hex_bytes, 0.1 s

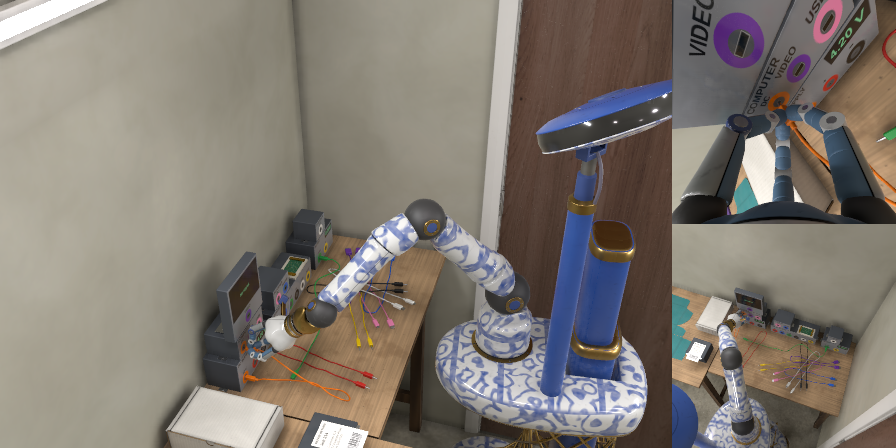R -266 1218 1337, -74 63 25, 59 78 -21, 2, tips 0 -4 144, 10 5 145, -10 4 145. Base. Camera 2189, -2 54 84, 100 4 0

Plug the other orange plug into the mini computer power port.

8027F47F7800800800F41800800800800800800800800800800800800
